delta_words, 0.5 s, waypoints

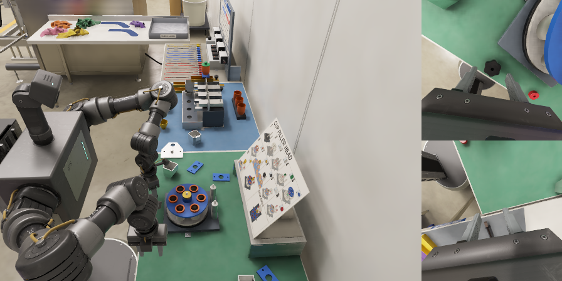R -163 851 468, 0 100 0, 100 0 3, 48. L -236 1007 846, 0 100 0, 47 0 -88, 63. Base. Camera 1869, 2 64 77, 100 -3 0

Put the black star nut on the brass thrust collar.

R right 0 L right 2 down 39 near 2 cw 1 B500500500
